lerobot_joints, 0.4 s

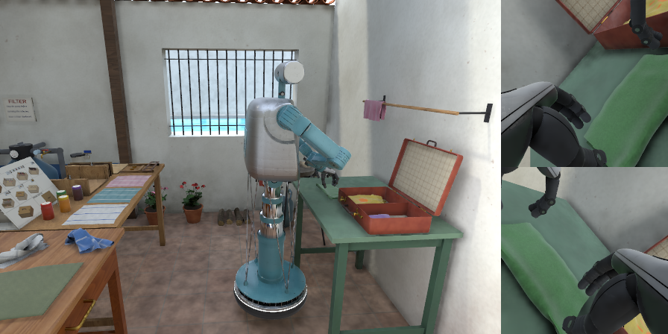R joints 57 11 -108 104 2 -81 96, 360 47 82, 14 3 -99, 95 27 14, 44, tips 15 18 124, 21 76 125, 4 77 125. L joints 45 63 -93 120 -7 -48 85, 380 231 81, 14 -3 -99, -96 25 -14, 44, tips 15 -17 124, 21 -76 125, 4 -77 125. Torso joints 401. Base. Camera -259 -1620 682, 8 96 -27, 100 -8 0
{"right_j1.pos": 56.8, "right_j2.pos": 10.5, "right_j3.pos": -107.5, "right_j4.pos": 103.7, "right_j5.pos": 2.1, "right_j6.pos": -80.6, "right_j7.pos": 96.2, "right_grip.pos": 45, "right_thumb_x.pos": 15.2, "right_thumb_y.pos": 17.7, "right_thumb_z.pos": 124.2, "right_index_x.pos": 21.1, "right_index_y.pos": 76.0, "right_index_z.pos": 125.4, "right_middle_x.pos": 4.2, "right_middle_y.pos": 76.7, "right_middle_z.pos": 124.9, "left_j1.pos": 45.5, "left_j2.pos": 62.7, "left_j3.pos": -93.0, "left_j4.pos": 120.0, "left_j5.pos": -6.9, "left_j6.pos": -47.6, "left_j7.pos": 84.6, "left_grip.pos": 46, "left_thumb_x.pos": 14.9, "left_thumb_y.pos": -17.3, "left_thumb_z.pos": 124.4, "left_index_x.pos": 20.8, "left_index_y.pos": -75.7, "left_index_z.pos": 124.9, "left_middle_x.pos": 4.1, "left_middle_y.pos": -76.6, "left_middle_z.pos": 125.2, "t1.pos": 401.1, "forward.pos": 0.0, "left.pos": 0.0, "turn_left.pos": 0.0}

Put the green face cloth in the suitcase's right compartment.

{"right_j1.pos": 63.7, "right_j2.pos": 13.5, "right_j3.pos": -109.4, "right_j4.pos": 106.2, "right_j5.pos": 8.5, "right_j6.pos": -67.9, "right_j7.pos": 87.3, "right_grip.pos": 46, "right_thumb_x.pos": 15.3, "right_thumb_y.pos": 18.3, "right_thumb_z.pos": 124.2, "right_index_x.pos": 21.0, "right_index_y.pos": 75.6, "right_index_z.pos": 124.7, "right_middle_x.pos": 4.2, "right_middle_y.pos": 76.8, "right_middle_z.pos": 124.9, "left_j1.pos": 57.6, "left_j2.pos": 64.5, "left_j3.pos": -99.2, "left_j4.pos": 115.3, "left_j5.pos": 8.8, "left_j6.pos": -31.1, "left_j7.pos": 66.2, "left_grip.pos": 46, "left_thumb_x.pos": 15.0, "left_thumb_y.pos": -17.0, "left_thumb_z.pos": 124.4, "left_index_x.pos": 20.8, "left_index_y.pos": -75.8, "left_index_z.pos": 124.9, "left_middle_x.pos": 4.1, "left_middle_y.pos": -76.7, "left_middle_z.pos": 125.1, "t1.pos": 400.1, "forward.pos": 0.0, "left.pos": -0.1, "turn_left.pos": 0.0}
